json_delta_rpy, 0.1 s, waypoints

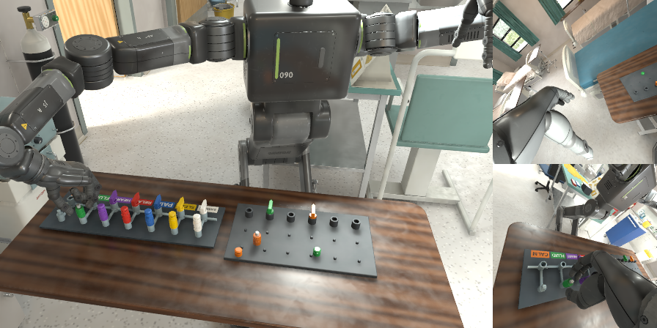R 397 -537 932, 0 0 -100, -66 75 0, 23, tips 15 28 124, 23 65 125, 6 66 125, -10 41 62, -21 40 55. L 354 267 1226, 0 0 -100, -100 0 0, 96, tips 15 12 123, 21 -106 124, 4 -106 125, -13 -107 122, -28 -104 102. Base. Camera 1052 -239 1476, -82 8 -57, 9 100 0

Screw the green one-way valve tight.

{"right": {"position": {"x": -1.1, "y": -0.5, "z": 0.0}, "rotation": {"roll": 0.0, "pitch": 0.4, "yaw": 44.9}, "grip": 0.23, "thumb": {"thumb_x": 0.1, "thumb_y": -0.6, "thumb_z": -0.2}, "index": {"index_x": 0.1, "index_y": -0.4, "index_z": 0.0}, "middle": {"middle_x": 0.0, "middle_y": -0.3, "middle_z": -0.1}, "ring": {"ring_x": 0.0, "ring_y": -0.4, "ring_z": 3.6}, "little": {"little_x": 0.5, "little_y": -0.4, "little_z": 3.4}}, "left": {"position": {"x": -0.3, "y": -0.1, "z": -0.2}, "rotation": {"roll": -0.1, "pitch": 0.0, "yaw": 0.0}}, "base": {"forward": 0.0, "left": -0.2, "turn_left": 0.0}}
